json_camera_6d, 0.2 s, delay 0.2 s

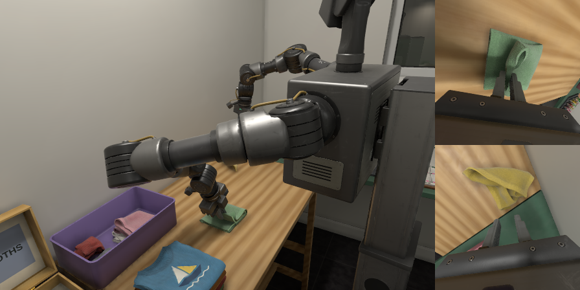R 131 -93 1502, -4 88 47, -60 -40 69, 31. L 15 251 1040, 28 69 66, 48 -70 53, 11. Base. Camera 662, -4 -93 -37
{"right": {"position": [0.131, -0.093, 1.502], "rotation": [-0.800, 0.255, -0.543, -0.599, -0.399, 0.695], "gripper": 0.031}, "left": {"position": [0.015, 0.251, 1.040], "rotation": [-0.830, -0.174, 0.530, 0.483, -0.700, 0.526], "gripper": 0.011}, "base": [0.000, 0.000, 0.000]}

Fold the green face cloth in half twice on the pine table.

{"right": {"position": [0.131, -0.093, 1.502], "rotation": [-0.800, 0.255, -0.543, -0.599, -0.399, 0.694], "gripper": 0.031}, "left": {"position": [0.014, 0.253, 1.039], "rotation": [-0.830, -0.174, 0.530, 0.482, -0.700, 0.526], "gripper": 0.009}, "base": [0.000, 0.000, 0.000]}
